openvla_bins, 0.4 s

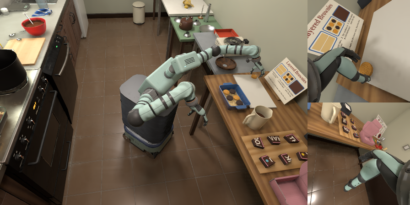R 238 89 1025, -4 66 75, 81 46 -36, 81, tips 13 -10 103, 18 89 104, 3 90 105. L 830 -228 1521, -4 66 75, -78 -49 39, 57, tips 13 -5 105, 18 -74 105, 3 -74 106. Base. Camera 1858, 4 -66 -75

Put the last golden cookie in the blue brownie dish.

128 128 128 128 128 128 255 128 128 128 128 128 128 128 128 128 128 138 138 128 128 128 164 128 127 128 128 129 128 128 130 128 128 128 128
